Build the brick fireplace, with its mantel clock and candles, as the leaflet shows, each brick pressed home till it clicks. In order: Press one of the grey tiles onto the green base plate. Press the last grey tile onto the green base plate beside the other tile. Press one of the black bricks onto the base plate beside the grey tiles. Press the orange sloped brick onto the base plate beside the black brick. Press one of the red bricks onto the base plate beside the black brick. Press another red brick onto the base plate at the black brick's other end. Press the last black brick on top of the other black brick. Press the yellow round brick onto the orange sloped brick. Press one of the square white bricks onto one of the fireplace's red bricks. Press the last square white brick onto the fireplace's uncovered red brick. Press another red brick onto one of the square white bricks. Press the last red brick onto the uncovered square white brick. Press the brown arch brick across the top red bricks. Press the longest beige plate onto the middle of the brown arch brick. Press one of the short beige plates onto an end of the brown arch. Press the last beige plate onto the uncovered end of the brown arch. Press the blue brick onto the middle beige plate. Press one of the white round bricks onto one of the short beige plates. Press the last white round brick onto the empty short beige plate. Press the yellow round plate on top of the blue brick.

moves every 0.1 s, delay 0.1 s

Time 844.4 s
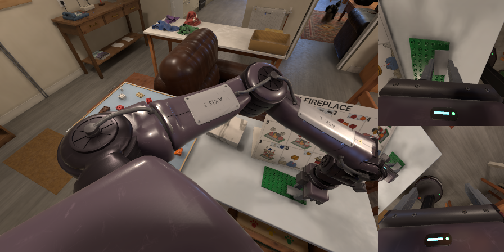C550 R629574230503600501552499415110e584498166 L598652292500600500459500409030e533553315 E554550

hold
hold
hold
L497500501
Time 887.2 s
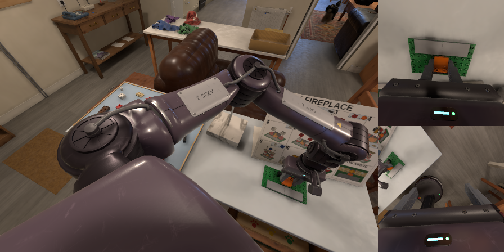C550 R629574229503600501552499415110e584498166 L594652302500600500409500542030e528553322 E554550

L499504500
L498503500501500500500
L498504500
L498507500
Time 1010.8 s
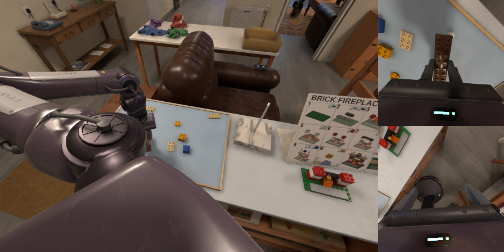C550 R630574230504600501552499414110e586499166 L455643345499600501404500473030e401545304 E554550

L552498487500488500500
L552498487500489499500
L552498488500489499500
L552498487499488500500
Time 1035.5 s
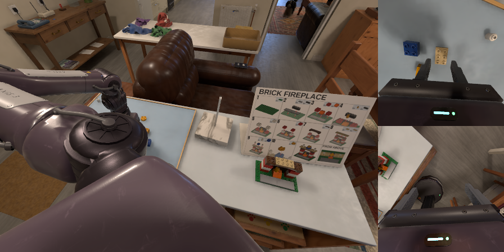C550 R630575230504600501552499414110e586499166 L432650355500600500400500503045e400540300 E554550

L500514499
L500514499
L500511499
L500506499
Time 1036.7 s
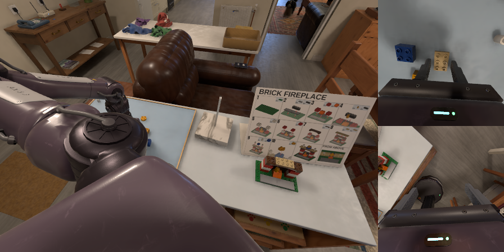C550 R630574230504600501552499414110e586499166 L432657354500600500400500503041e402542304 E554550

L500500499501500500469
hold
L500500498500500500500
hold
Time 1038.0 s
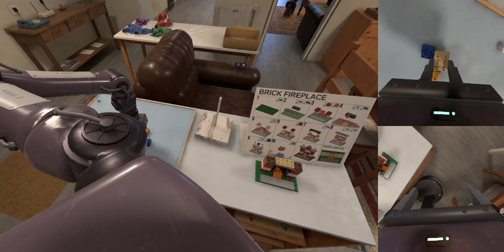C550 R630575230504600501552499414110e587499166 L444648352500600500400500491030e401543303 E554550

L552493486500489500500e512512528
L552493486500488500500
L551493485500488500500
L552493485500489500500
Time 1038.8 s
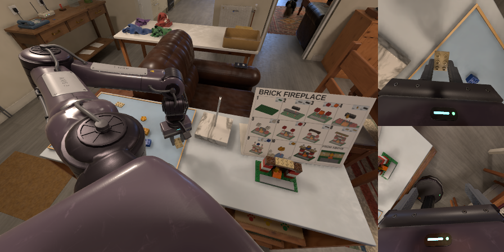C550 R630575230504600501552499414110e586499165 L490642340500600500409500457030e420552332 E554550

L551494486501489499500
L551493485500488499500
L551493485500488500500e558501522
L551493485500489500500e561491518
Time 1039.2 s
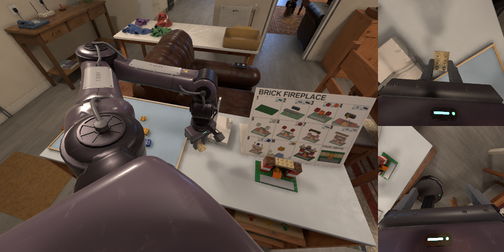C551 R629575230504600501552499414110e586499165 L512640334500600500418500442030e442556345 E554550

Re501501503 L552492486500489500500e562482511
L551493485500489500500e561478505
L551493485500489499500e560475498
L551493486500488499500e558473492
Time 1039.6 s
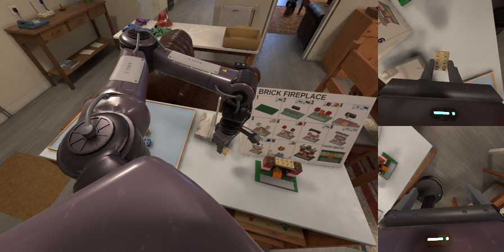C551 R629575229504600501552499414110e585499165 L535636329499600500429499429030e468549350 E554550

L551493486500488499500e557474486
L551493486500489500500e554484483
L550493486500489500500e551491480
L550493486500489499500e549492476
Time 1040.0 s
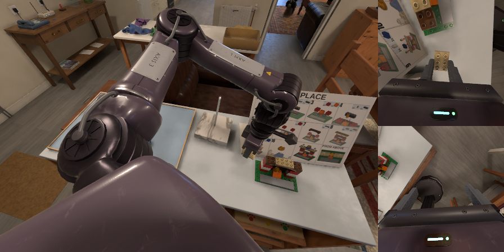C550 R629574229504600501552499414110e585499165 L558633323500600500443500418030e493538346 E554550

L551493486500489499500e547496473
L551493486500489499500
L550494486500489499500
L548496487500489500500
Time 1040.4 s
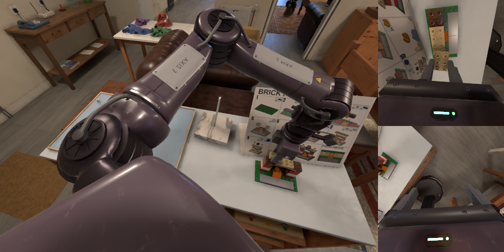C550 R629575229504600501552499414110e585499165 L581631317500600500458499409030e513537334 E554550

L541499489500491499500
L531503492501493499500
L518506496501495499500
L506507499
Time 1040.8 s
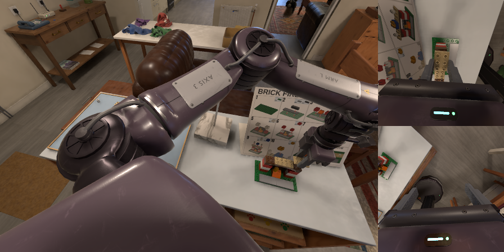C550 R629575229504600501552499414110e585499165 L600631313500600500471500404030e528541320 E554550

L500504501500499499500
hold
hold
hold
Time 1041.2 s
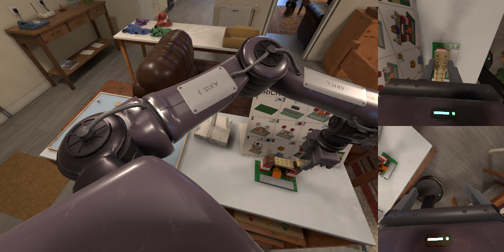C550 R629575229504600501552499414110e585499165 L602633312500600500474500404030e530543318 E554550

hold
hold
L497499501
L496499501
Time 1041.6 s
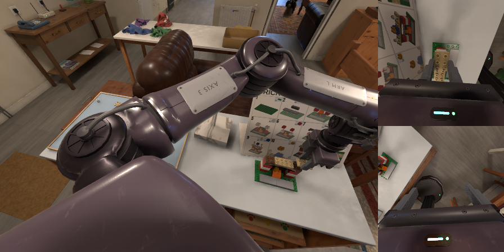C550 R629575229504600501552499414110e585499165 L602633312500600500474500404030e530543318 E554550

L496499501
hold
hold
L498504499
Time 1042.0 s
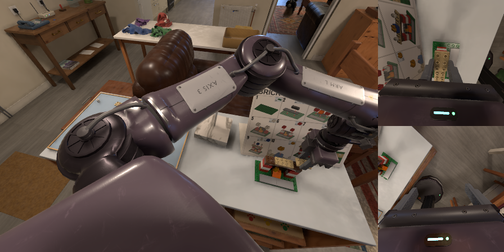C550 R629575229504600501552499414110e585499165 L602633312500600500474500404030e530542319 E554550

L498508499
L498508500
L498506500
L498505500
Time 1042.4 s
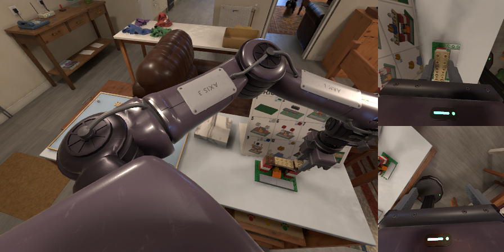C550 R629575229504600501552499414110e585499165 L602636312500600500474500404030e530544319 E554550

L498503500
L497501500
L497500500
L498501501
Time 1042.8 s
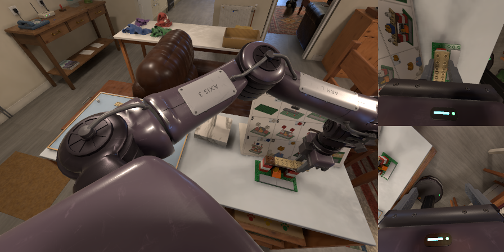C550 R629575229504600501552499414110e585499165 L602637312500600500474500404030e530545319 E554550

L498502500
L498506500
L498510500
L498509500
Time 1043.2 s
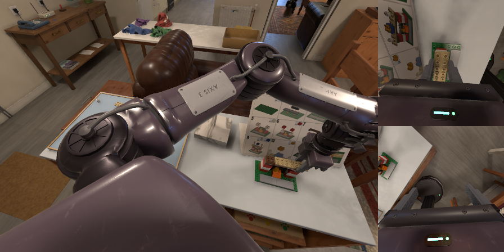C550 R629575229504600501552499414110e585499165 L602638313500600500474500404030e530546319 E554550

hold
hold
L498504500
L498501500500500501510
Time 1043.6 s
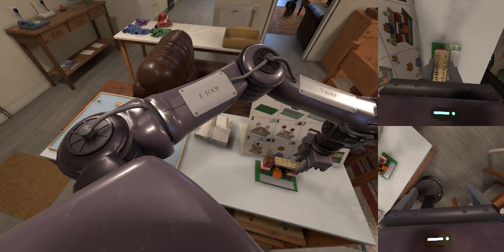C550 R629575230504600501552499414110e586499166 L602639313501600500474500404030e531546319 E554550

L498501500500500501507
hold
hold
hold
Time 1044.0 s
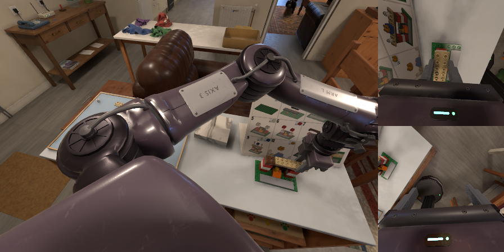C550 R629575230504600501552499414110e585499165 L602639312500600500474500404030e531546318 E554550

L498499500
hold
hold
hold
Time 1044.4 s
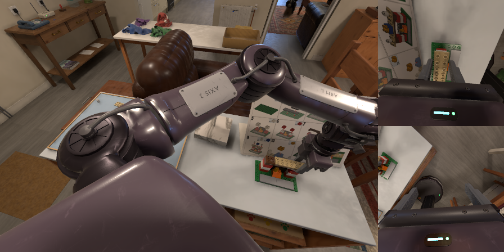C550 R629575229504600501552499414110e585499165 L601639312500600500473500404037e531546318 E554550

hold
L489491504500500499508
L479483508e484485519
L465485514500501500500e474485528
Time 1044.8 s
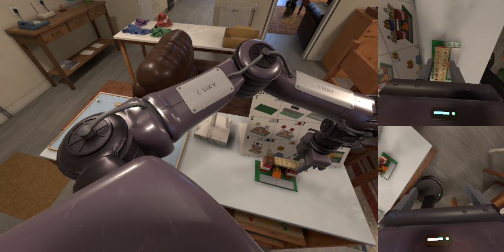C550 R629575229504600501552499414110e584499165 L599636314500600500474501404037e529545321 E554550

L453492517e465490534
L448498519499501500500e461495534
L448501520e458497531
L448502520500501500500e458498526
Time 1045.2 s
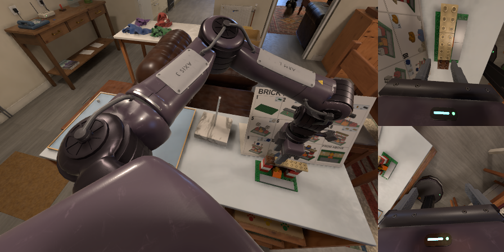C550 R629574229504600501552499414110e585499165 L579634321500600500472500404045e513539335 E554550

L449502519500501501500e458500522
L449502519500501501500e456500519
L448502520e453500516
L448502519500501500500e453503512
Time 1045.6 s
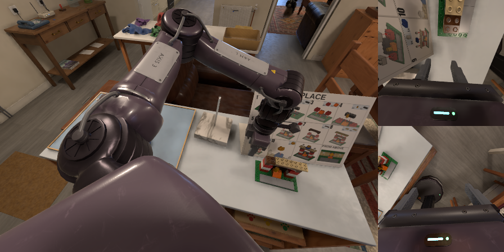C550 R629575229504600501552499414110e585499165 L557635329500600500471500404045e493539346 E554550

L448502519e450505509
L449502520500501501500e451504505
L450502520500501501500
L450502520500501500500
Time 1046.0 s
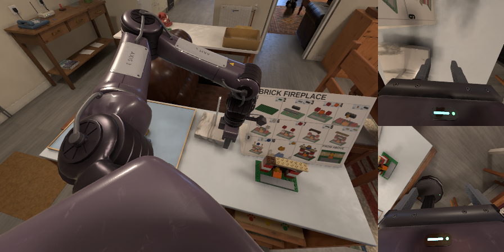C551 R629574229504600501552499414110e586499165 L535636338500600500469500405045e470540350 E554550

L450502521500501500500
L451502523
L451502525500501501500
L452502526
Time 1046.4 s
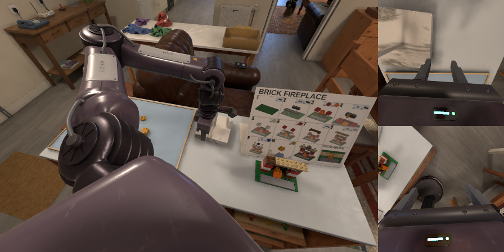C551 R629574229504600501552499414110e586499165 L513637348501600500468500405045e445546346 E554550

L454502527500501500500
L455502528
L455501529501501501500
L454501529e478507484
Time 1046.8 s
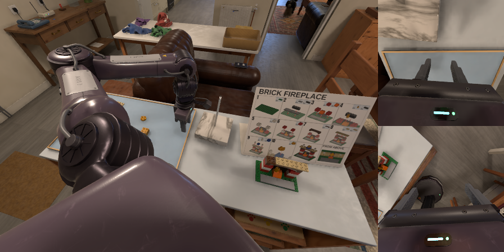C551 R629574230504600501552499414110e586499165 L493638360501600499467500406045e427554337 E554550

L454502529501501501500e481500485
L455502528500501500500e485498487
L455501528500501500500e489495491
L455501529501501500500e491490493
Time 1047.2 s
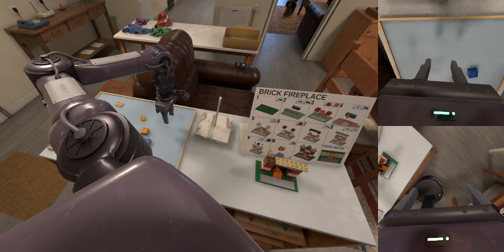C551 R629574230504600501552499414110e586499165 L473639373500600499465499406045e418556329 E554550

L455502529501501500500e495489496
Re502500502 L455501528e499489499
L456501529501501501500
L456501529501502501500
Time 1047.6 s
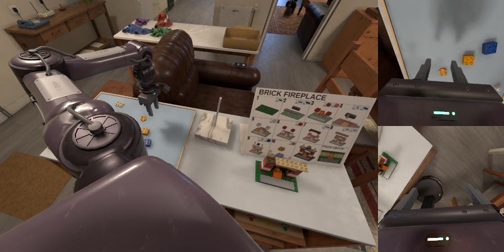C551 R630575230504600501552499414110e586499165 L452640386500600499464500407045e415552326 E554550

L456501528
L455501528
L456501528501501500500
L459503525
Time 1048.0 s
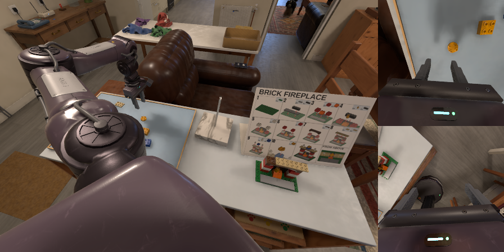C551 R630575230504600501552499414110e587499165 L433641399500600500462500407045e418551329 E554550

L462505523
L467508520500501501500
L474514516
L482515511e538519520
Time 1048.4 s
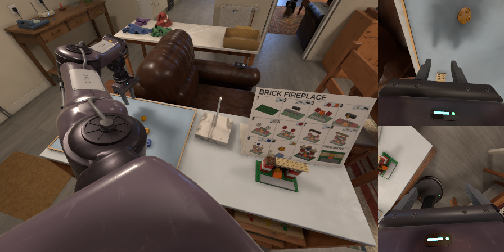C551 R630575229504600501552499414110e587499165 L417645409500600499461499408045e429554338 E554550

L491511505e522514510
L497505501
L499502498501500500500
hold
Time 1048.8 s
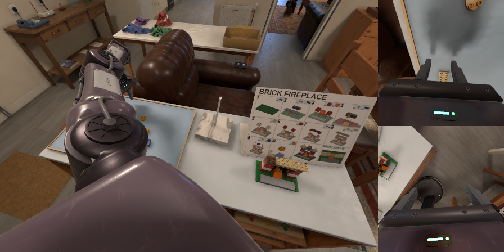C551 R630574229504600501552499414110e586499164 L413649411500600499460500408045e439560343 E554550

hold
hold
hold
hold
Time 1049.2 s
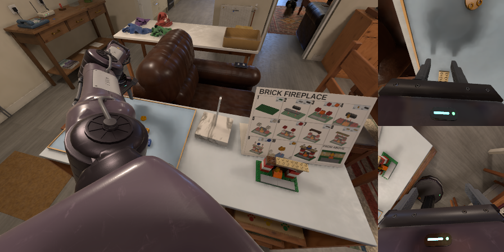C551 R630574229504600501552499414110e586499165 L413649412500600500460500408045e439560343 E554550

L501499497
L502498496
hold
hold
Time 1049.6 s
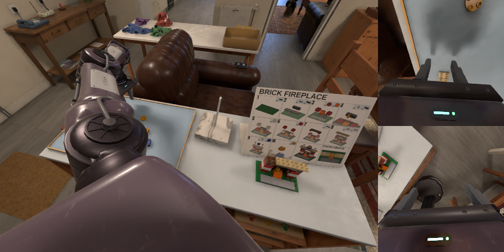C551 R630574229504600501552499414110e586499165 L414649411500600500460500408045e437559342 E554550

hold
hold
B494506500
B484517500
B476526500
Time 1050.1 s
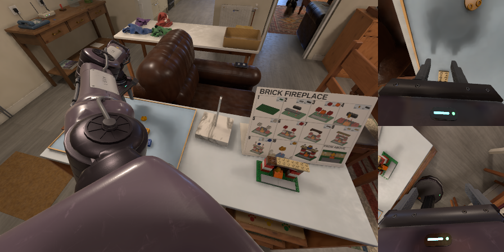C551 R629575229503600501552499414110e585499165 L413649411499600500460500408045e436559342 E554550

B475527501
B481520501
B492509500
hold
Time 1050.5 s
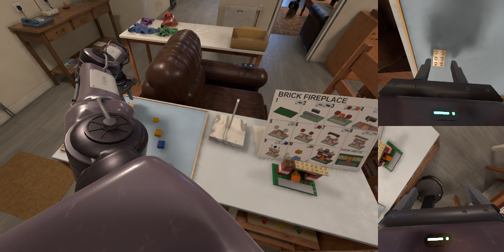C551 R630573229505600501552498415110e591499164 L415650411501600500461500408045e442559342 E554550

L511494496
hold
hold
hold
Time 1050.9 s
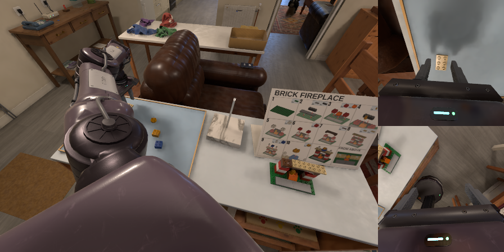C550 R630575229503600501552499414110e584499165 L414649411500600500460500408045e434558343 E554550

hold
hold
hold
hold
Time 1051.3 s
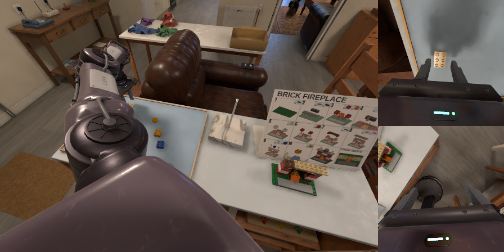C551 R630574229504600501552499414110e587499165 L414650411500600500460500408045e438559342 E554550

L501504498
L500510499
L500513499
R499499499 L500513499
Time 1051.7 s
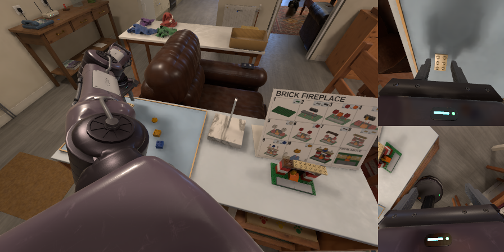C551 R630574229504600501552499414110e586499165 L414652412500600500461500408045e438560343 E554550

L501510498
L501505498
L500502498
hold
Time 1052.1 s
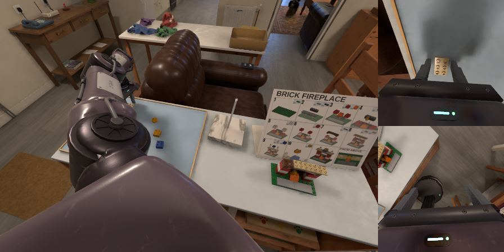C551 R630574229504600501552499414110e586499165 L414657412500600500461500408045e439562343 E554550

hold
L500498498500500500460
L500498498500500500460
L500499498500500500460
hold
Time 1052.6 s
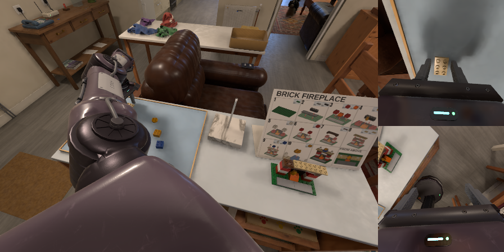C551 R630574229504600501552499414110e586499165 L414657412500600500461500408045e440563343 E554550

hold
L500498498501500500461
hold
L500499498500500500500
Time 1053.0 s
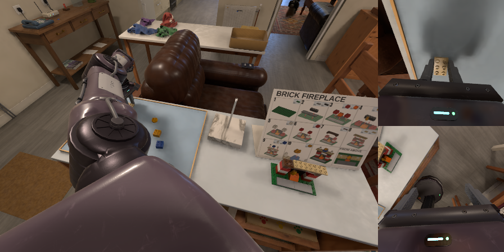C551 R630574229504600501552499414110e586499165 L414657412500600500460500408031e439562343 E554550

hold
hold
hold
hold
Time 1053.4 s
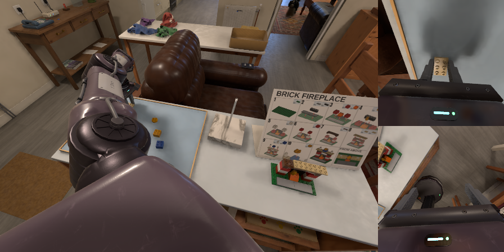C551 R630574229504600501552499414110e586499165 L414657412500600500460500408031e440563343 E554550

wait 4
L499498497
L498498497
hold
L500499498
